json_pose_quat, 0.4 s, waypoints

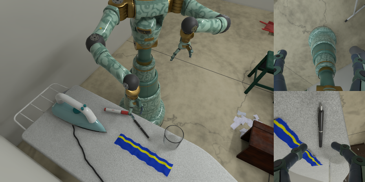R 545 -198 957, 34 6 -94, -40 91 -9, 32, tips 0 -22 96, 0 21 97. L 356 73 1080, 0 0 -100, 0 -100 0, 83, tips 0 50 96, 0 -49 97. Camera 950 -310 1653, -61 16 -78, 25 97 1
{"right": {"position": [0.545, -0.198, 0.957], "rotation": [0.174, -0.212, 0.962, -0.006], "gripper": 0.032, "thumb": [0.000, -0.022, 0.096], "index": [0.000, 0.021, 0.097]}, "left": {"position": [0.356, 0.073, 1.080], "rotation": [0.001, -1.000, -0.001, 0.001], "gripper": 0.083, "thumb": [0.000, 0.050, 0.096], "index": [0.000, -0.049, 0.097]}}

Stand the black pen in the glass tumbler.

{"right": {"position": [0.544, -0.200, 0.941], "rotation": [0.174, -0.175, 0.969, 0.030], "gripper": 0.031, "thumb": [0.000, -0.021, 0.097]}}
